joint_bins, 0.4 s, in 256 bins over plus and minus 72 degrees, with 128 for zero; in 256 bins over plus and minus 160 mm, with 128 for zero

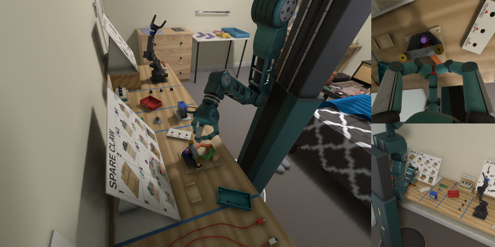R joints -24 -18 142 26 -81 148, 292 158 85, 11 13 -98, -48 -86 -17, 8, tips 0 -11 135, 11 6 136, -11 6 136. Torso joints 685. Base. Camera 405 629 565, -8 -76 -64, -100 7 5

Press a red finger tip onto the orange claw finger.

105 126 128 105 124 151 0 128 128 128 128 128 128 128 128 128 128 128 128 128
